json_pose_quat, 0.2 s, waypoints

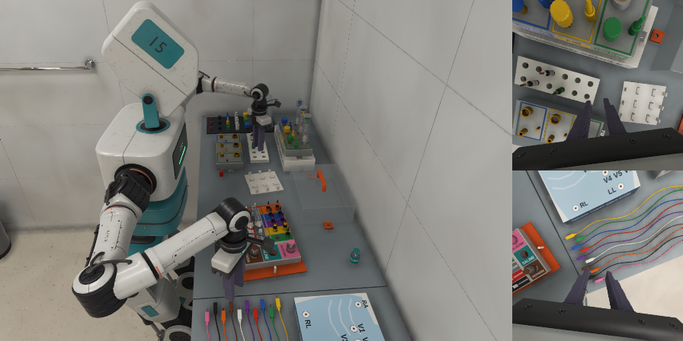R 341 -379 168, 0 0 -100, -43 -90 0, 39. L 386 451 96, 0 0 -100, 52 -85 0, 29. Base. Camera 398 -1009 994, -1 82 -58, 100 3 2
{"right": {"position": [0.341, -0.379, 0.168], "rotation": [0.000, 0.976, -0.219, -0.001], "gripper": 0.039}, "left": {"position": [0.386, 0.451, 0.096], "rotation": [0.002, 0.962, 0.272, 0.001], "gripper": 0.029}, "base": [0.000, 0.000, 0.000]}

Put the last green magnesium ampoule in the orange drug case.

{"left": {"position": [0.375, 0.503, 0.095], "rotation": [-0.002, 0.972, 0.234, 0.001]}}
